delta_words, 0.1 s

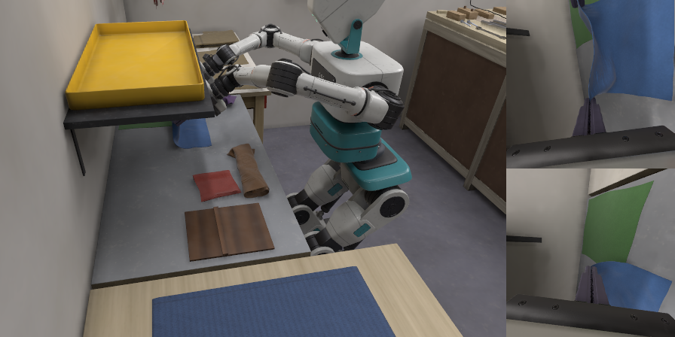R -298 649 1446, -77 57 -27, 56 82 12, 2. L -254 642 1234, -80 58 -17, 57 82 12, 2. Base. Camera 756, 1 56 83, 100 -1 0

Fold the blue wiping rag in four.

R right 8 down 2 away 4 tipright 1 open 3 L right 8 down 3 away 3 tipaway 1 tipright 1 close 2 B500500500
